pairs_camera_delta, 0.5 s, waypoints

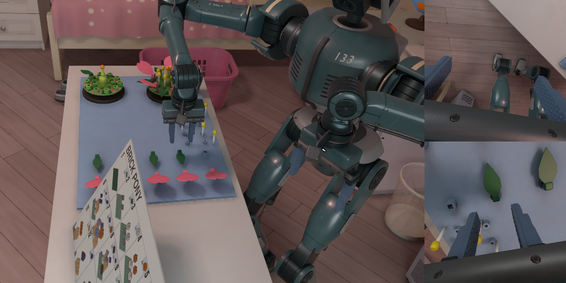R -88 -11 1282, -10 74 66, -98 5 -21, 42. L 210 89 902, -10 78 61, -63 -52 57, 110. Base. Camera 858, 10 -78 -61

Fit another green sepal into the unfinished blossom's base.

R: position x=-7 y=+31 z=+25 rotation rx=+0.5 ry=-0.7 rz=-0.4 grip=-19 | L: position x=+0 y=+0 z=+0 | base forward=+0 left=+0 turn_left=+0.0
